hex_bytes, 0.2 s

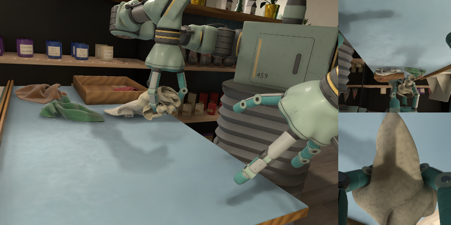R -2 170 637, 0 100 0, 57 0 -82, 35, tips 0 -28 147, 22 12 147, -21 12 146. L 177 168 414, -33 77 55, -55 32 -77, 142, tips 0 82 147, 71 -41 147, -71 -41 147. Base. Camera 320, 3 28 96, 99 -10 0

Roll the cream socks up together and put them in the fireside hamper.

8007F5800800800800C458008008008008008008008008007F77FB8048008008000008008008008008008008008008007C17A27D1
